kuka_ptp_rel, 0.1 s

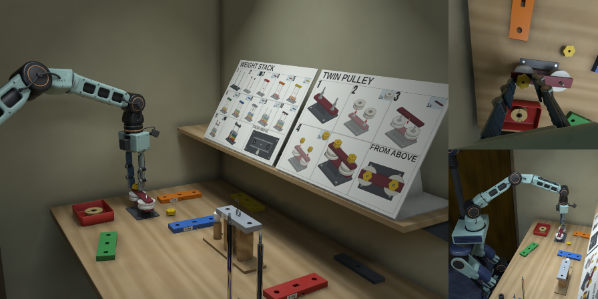R joints -23 58 -29 60 26 68 172, 671 97 95, 1 0 -100, 6 -100 0, 41. Torso joints 311. Camera -325 -1220 628, 72 65 -25, 67 -74 0

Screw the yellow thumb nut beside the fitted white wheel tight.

PTP_REL {A1 0.71, A2 -0.30, A3 1.54, A4 0.00, A5 -1.35, A6 -0.26, A7 -7.11}
